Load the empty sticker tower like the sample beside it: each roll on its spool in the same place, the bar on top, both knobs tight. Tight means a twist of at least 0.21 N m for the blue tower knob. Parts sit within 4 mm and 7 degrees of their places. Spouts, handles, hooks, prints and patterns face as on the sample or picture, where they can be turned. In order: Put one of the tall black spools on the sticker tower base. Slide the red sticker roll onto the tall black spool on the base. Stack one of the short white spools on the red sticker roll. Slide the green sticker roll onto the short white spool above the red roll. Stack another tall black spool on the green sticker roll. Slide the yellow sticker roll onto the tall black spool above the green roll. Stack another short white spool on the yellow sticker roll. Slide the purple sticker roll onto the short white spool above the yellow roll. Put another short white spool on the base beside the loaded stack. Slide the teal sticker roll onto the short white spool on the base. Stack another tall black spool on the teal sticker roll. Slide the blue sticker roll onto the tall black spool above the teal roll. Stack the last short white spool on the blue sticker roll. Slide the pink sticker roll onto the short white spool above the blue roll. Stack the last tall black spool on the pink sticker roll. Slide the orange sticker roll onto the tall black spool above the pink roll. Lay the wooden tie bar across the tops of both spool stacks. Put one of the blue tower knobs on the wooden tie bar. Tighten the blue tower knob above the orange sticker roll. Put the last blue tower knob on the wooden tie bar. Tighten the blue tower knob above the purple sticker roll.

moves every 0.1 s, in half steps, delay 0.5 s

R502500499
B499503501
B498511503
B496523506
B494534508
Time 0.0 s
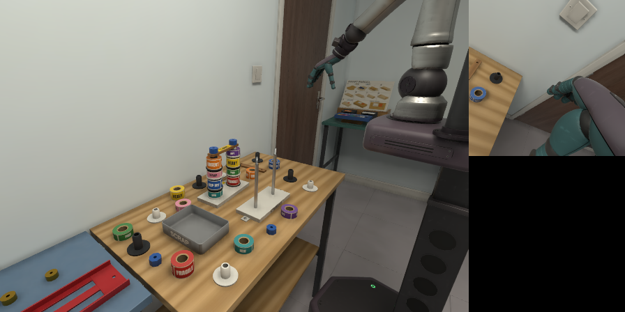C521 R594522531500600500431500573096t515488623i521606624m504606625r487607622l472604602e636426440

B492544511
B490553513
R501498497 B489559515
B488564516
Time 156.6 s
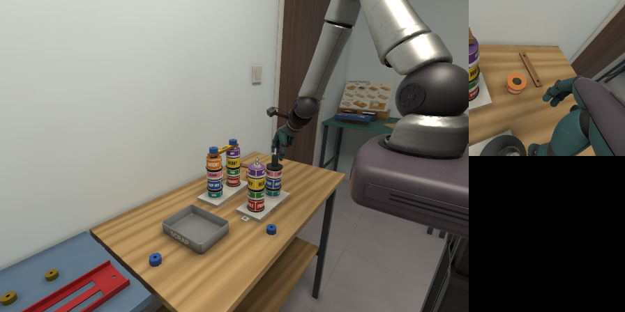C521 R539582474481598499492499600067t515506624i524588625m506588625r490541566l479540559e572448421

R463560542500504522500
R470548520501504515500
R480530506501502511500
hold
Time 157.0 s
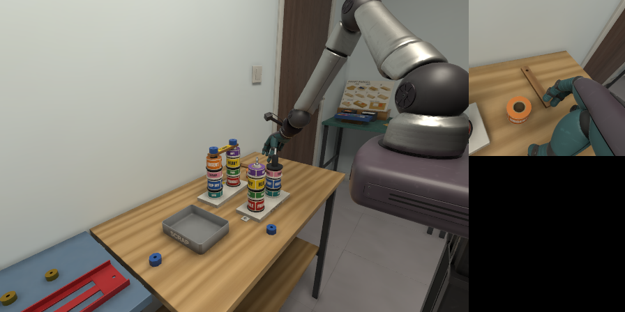C521 R531593494462593498495500600068t515505624i524588625m506588625r490540566l479539560e584465439

hold
hold
hold
hold
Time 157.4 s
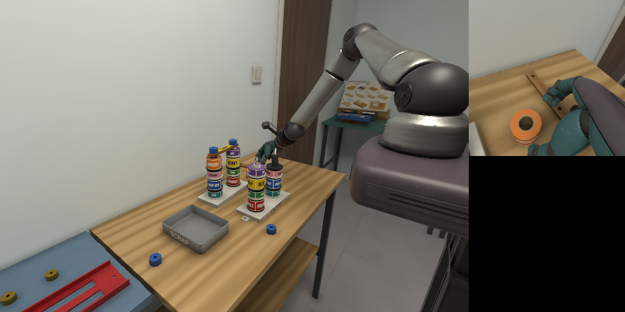C521 R524603501451587498497500600068t515505624i524588625m506588625r490540566l479539560e592483449

hold
R500498496
hold
R498498496
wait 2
R501498497
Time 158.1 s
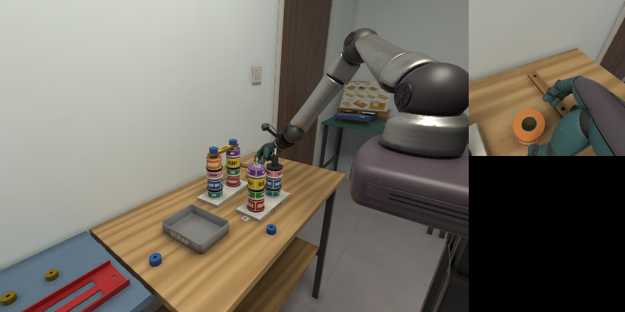C521 R523604502450586498497500600068t515505624i524588625m506588625r490540566l479539560e594487450

R499500498
R487514498
R476532497t500506500i500494500m500495500
R470546495501500497500
R475552495t500506500i500495500m500495500
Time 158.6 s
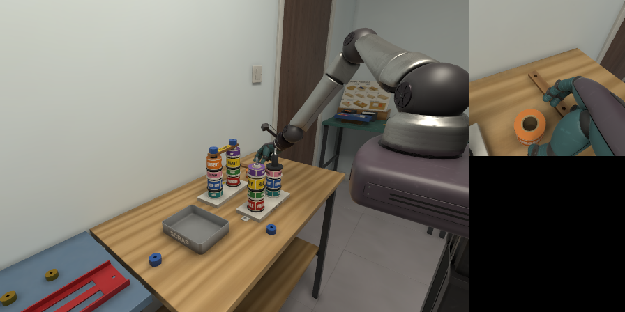C521 R523604501450586498497500600068t515505624i524588625m506588625r490540566l479539560e593486450

R483542498t500505500i500495500m500495500
R493530499t500504500i500495500m500495500
Rt500504500i500495500m500495500
R501504497t500499500i499500500m500500501
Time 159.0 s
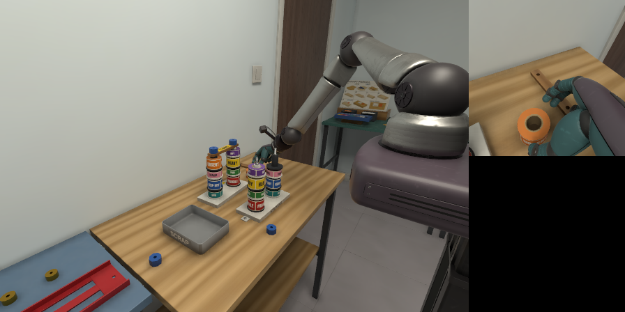C521 R520607501450586498497500600062t515508624i524585625m506586625r490540566l479539560e591489451

Rt501506500i499498500m500499500r500500499l500500499
Rt501512499i499495500m500496499r500500497l500500497
Rt501515498i500493499m500493498l501500497
R501496497i500493499r500500497
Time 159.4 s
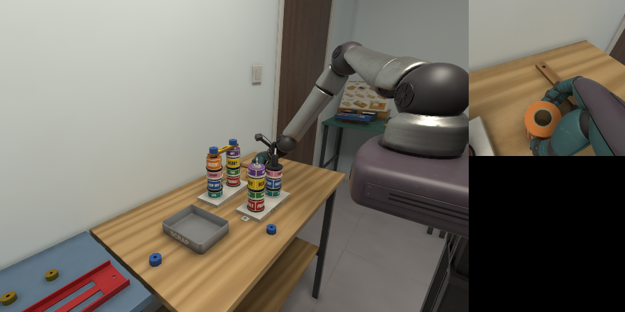C521 R518614501451587498497500600052t515513624i524580625m506580625r490540566l479539560e587495452

R501480497500498500500t500515498i499491499m500492498r500500497l501501498
R502458495500496500500i499491499r500500497l500500498
R506432486500492500500r500500497l500500498
R510414472500488500500r500500497l500500498
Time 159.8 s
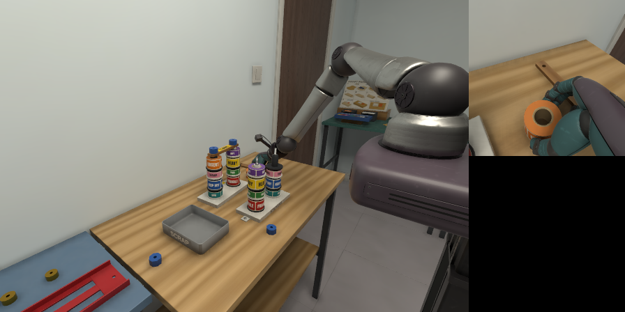C521 R518615501451587499497500600050t515515624i524580626m506579625r490540564l478540558e587496453

R515400460500484500500
R520392451500484500500t501515498r500501498l500501498
R521392444500484500500
R521392442500484500500
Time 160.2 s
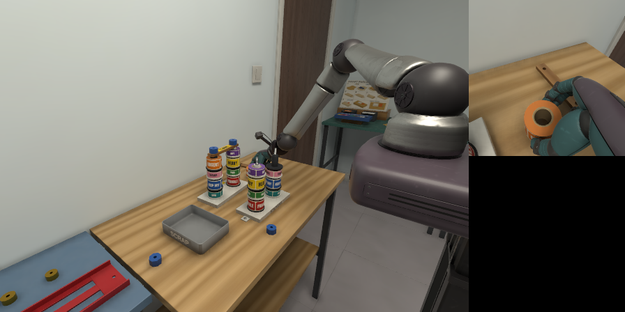C521 R518611501451587498496500600049t515515624i524579625m506579625r490540561l479540555e587493452

R521396437500484500500r499501499l500501499
R524396433500482500500
R526402428500482500500
R528406424500482500500r500501499l500500499
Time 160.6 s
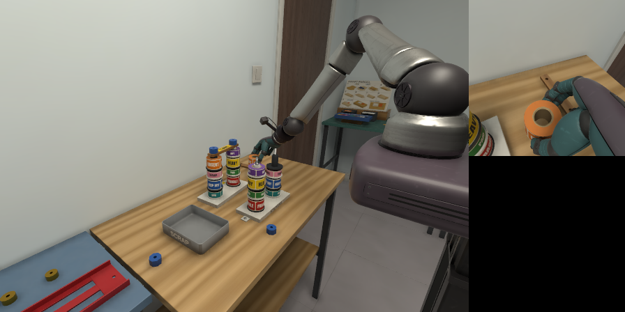C521 R520594494451587494487500599049t514515624i524579625m506579625r490540558l479541553e593479447

R531418416500484500500
R533430408500484500500
R534452406499484498500
R532470414500486500500
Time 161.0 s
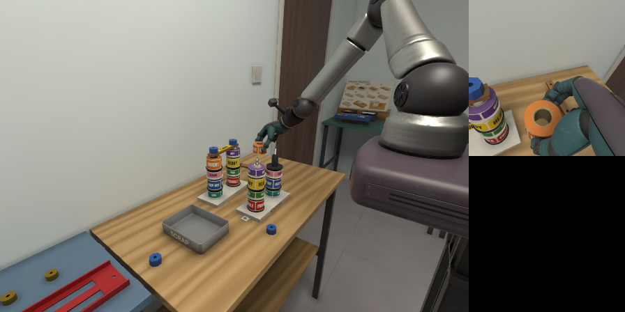C521 R524575483452587489477500597049t514515624i524579625m506579625r490541557l478542552e602463437

R526488428498488501500
R520498447498492501500
R511502469
hold
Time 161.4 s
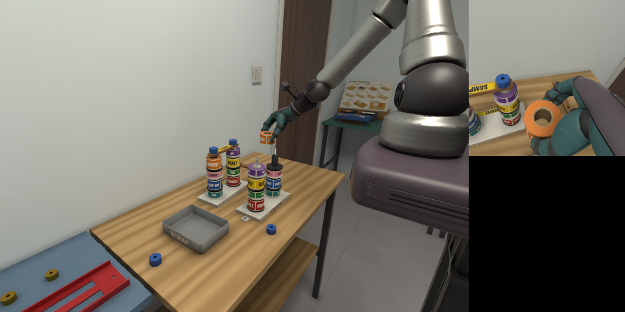C521 R530561468454587485468499595049t514515624i524579625m506579625r490542556l478542551e612451424

hold
hold
hold
hold
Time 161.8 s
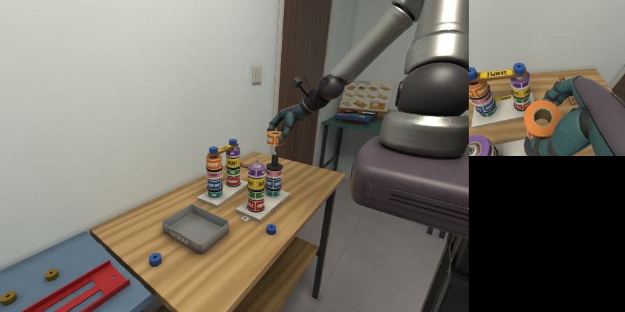C521 R534559456455588482462500593049t514515624i524579625m506579625r490542556l478542551e620447416

hold
R502500499
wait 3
R500518500499498503500
R501536502497496504500
R503552501
R503554501
R502554499e503546546
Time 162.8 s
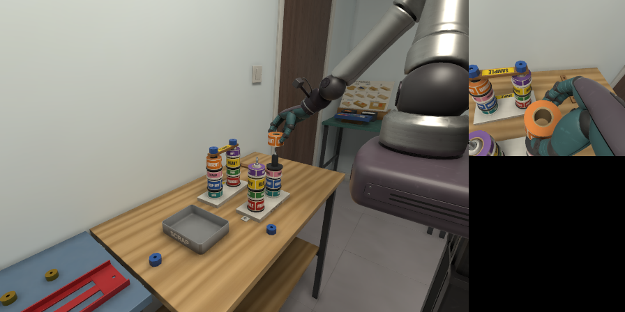C521 R535560455455587481462500592049t514515624i524579625m506579625r490542556l478542551e621448416

R499552498
R502550499
R501548497
R502540499
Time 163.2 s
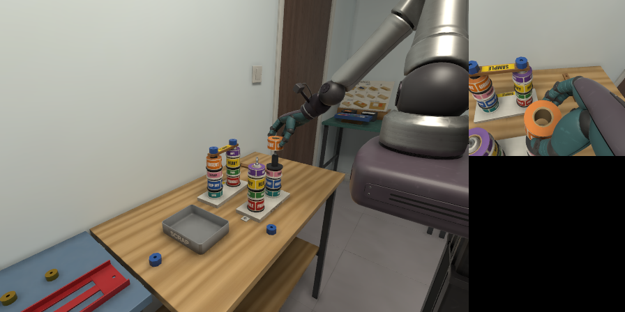C521 R535565456454587480460501592049t514515624i524579625m506579625r490542556l478542551e623453421

R501530497t502511498i500494499m500495499r500501500
R499518498t501504500i500498500m500498500
R499510498t500499500i500501500m500501500r500499500
Rt499497500i500503500m500503500r500499500
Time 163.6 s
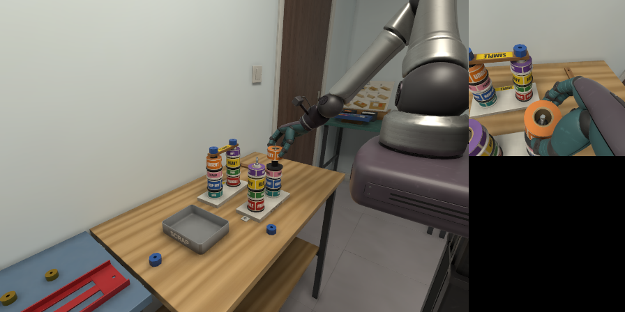C521 R535574456454586479460501592049t514515624i524579625m506579625r490542556l478542551e623461429

Rt500496500i500505500m500505500
Rt500491500i500509500m500509500r500499504l501499504
Rt500493500i500506500m500507500l500499503
Rt500496500r500499507l501498506
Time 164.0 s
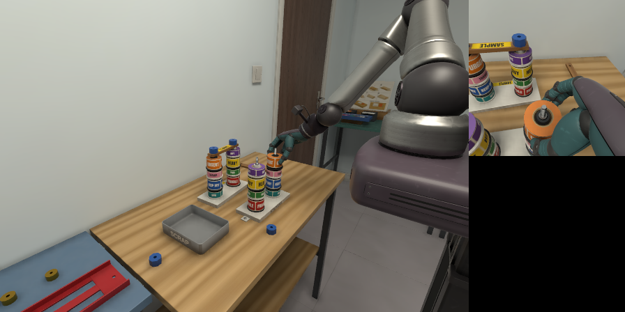C521 R535580456454586479460501592050t515514624i524579625m506579625r490543556l478542551e623466433

R504498500l500500503
R518492504503506496500r500500504l500500503
R534484514503512494500r500500502l500500502
R552476527504522491500r500500502
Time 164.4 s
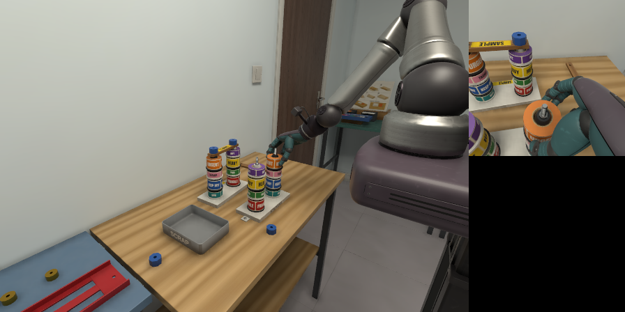C521 R535581456454586479460501592061t515509624i524585625m506585625r490541557l478541552e623467434

R563472544504528487500t500506500i500494500m500494500l501499502
R560480568505534484500t500512500i500488500m500488500
R543494591505536479500t500512500i500488500m500488500
R513514604503540480500t500510500i499495500m500495500
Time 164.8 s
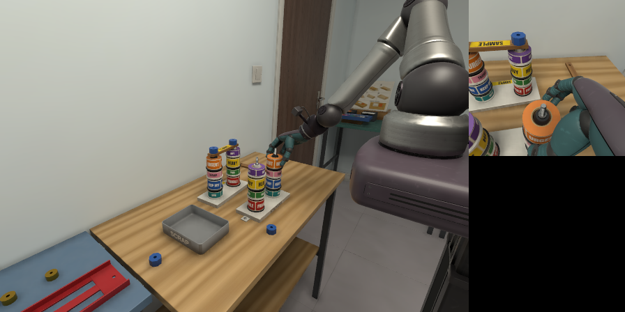C521 R535581456454587480461501592068t515505624i524588625m506589625r490540564l478540557e623466433

R486526608502540478500t500503500i499496500m500495500
R465538606502540478500t500502500i500497500
R451542600501540477500i500498500m500498500
R446542587501536479500t501507499i500496499m500497499r500500498l500500499
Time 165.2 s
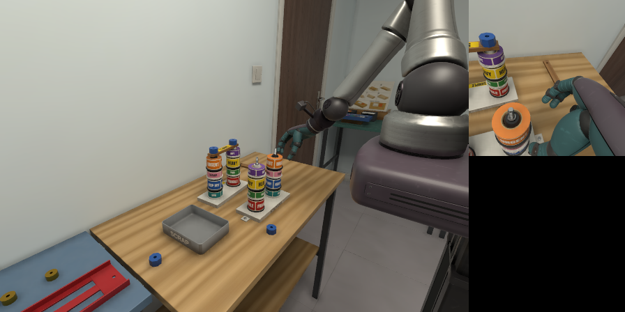C521 R546577464458590489475500597057t515510624i524582625m506583625r490540566l479539559e619456427

R448538577500534482500t500503500i500499500m500498500r500500499l500500499
R454534564499528485500t500499500i500501500m500500501r500500501l500500501
R463528551500524487500t500498500r500500501l500500501
R471524540499518489500i500501500m500501500
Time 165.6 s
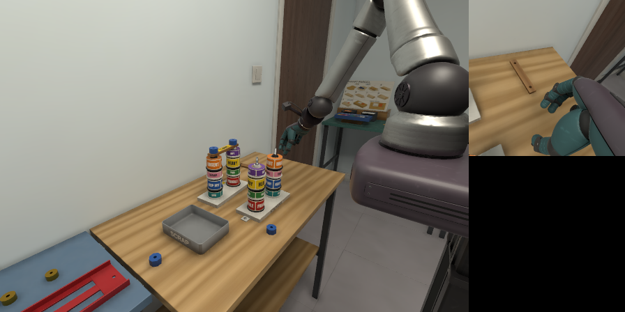C521 R546581483468595499499501600041t515519624i523574625m506574625r490540566l479539560e594453430

R475520535500514491500
R473514534501512493500
R471510535501514493500
R466516547500520491500
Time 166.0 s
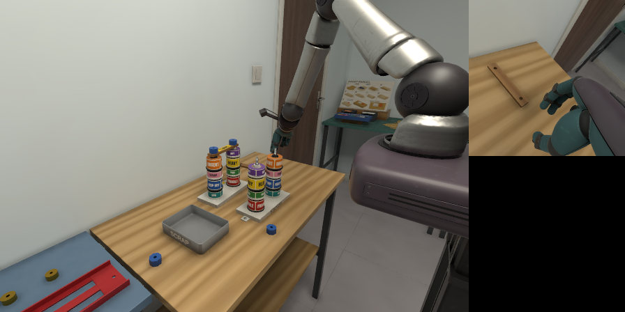C521 R538589497479598503520501598035t515522624i524572625m506572625r490540565l479539559e559461429

R461528563497526486500
R455538573494530485500
R454542576493532483500
R463540564495530487500
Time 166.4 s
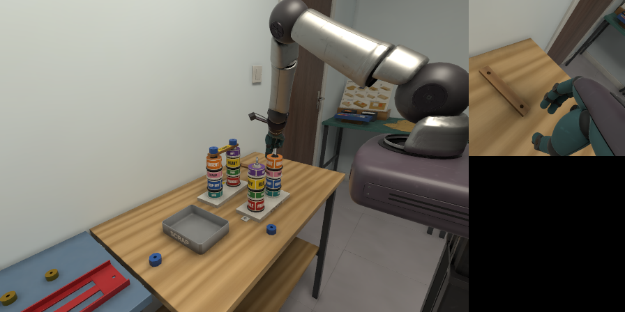C521 R533593504485599504530501595037t515521624i524573625m506573625r490540566l479539560e528478415

R473536548494524489500
R483526529497516495500
R492514515
R498504505500504500500
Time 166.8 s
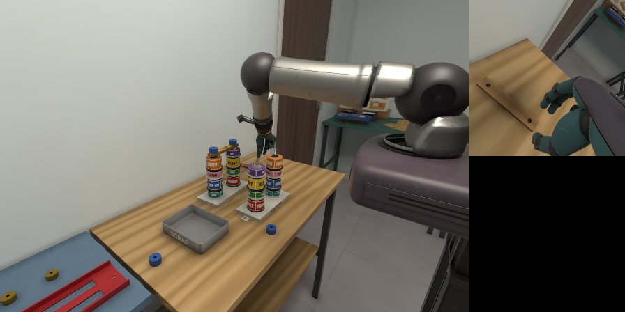C521 R526597514492600503542501591037t515521624i524573625m506573625r490540566l479539560e514509406

hold
hold
hold
R496520505
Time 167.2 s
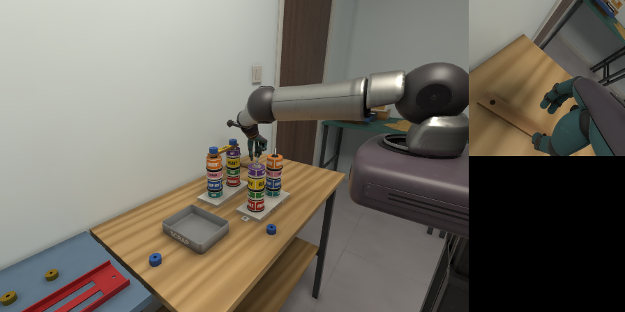C521 R520604524500600500556500583037t515521624i524573625m506573625r490540566l479539560e519526415

R489540510
R488558511
R488560508
R493548504
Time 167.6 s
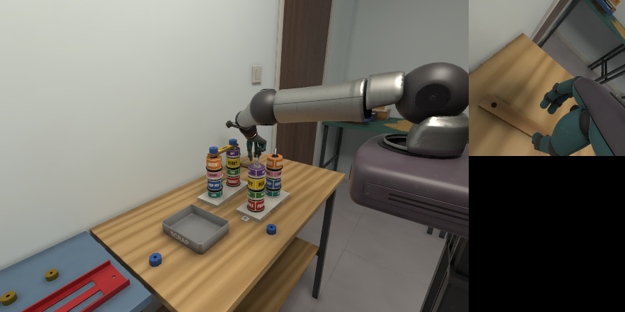C521 R520605525500600500557500582037t515521624i524573625m506573625r490540566l479539560e520527416

R498532501
hold
R502504499
hold
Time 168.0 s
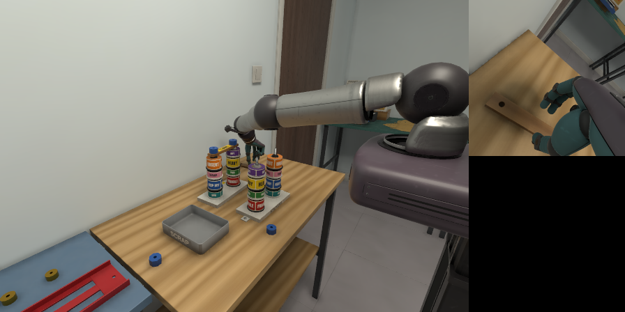C521 R518612526500600500557500582037t515521624i524573625m506573625r490540566l479539560e523531419

Rt500504500i500496500m500495500
hold
Rt500504500i500496500m500495500
Rt500503500i500496500m500495500
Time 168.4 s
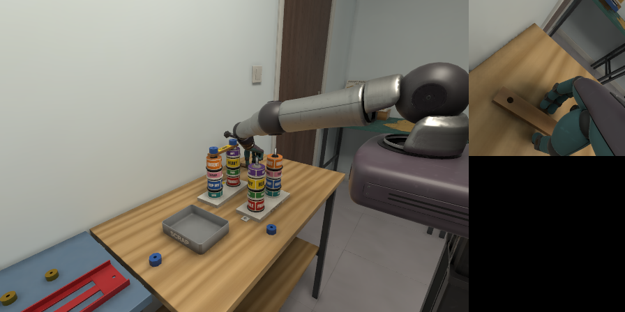C521 R517618527500600500557500582037t515521624i524573625m506573625r490540566l479539560e527536422

Rt500503500i500496500m500495500
Rt500503500i500496500m500495500
Rt500499500i500496500m500499500
Ri500496500
Rt500501500i500501500m500498499
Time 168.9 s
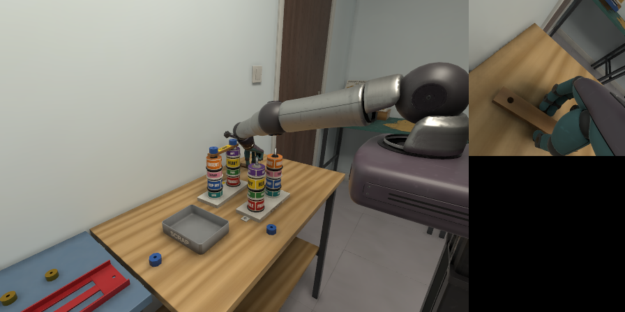C521 R517618527500600500557500582029t515525624i524569625m506568625r490540566l479539560e527536422

Rt501511498i500498499m500495498r500500499l500500499
Rt501519495i499494498m499491497r500500497l501500497
Rt502522493i499490497m499489496
Rt501520494r500500497l501501497
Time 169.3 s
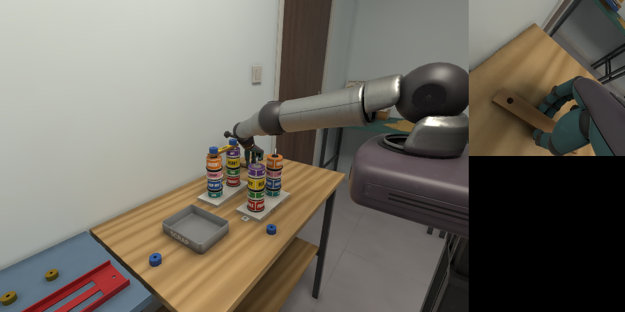C521 R517618527500600500557500582024t515526624i524565625m506564626r490540566l479539560e527536422

Ri498489497m500488495r500500497l501500497
Rr500500497l500500498
Rt501520494i498490497r500500497l500500498
hold
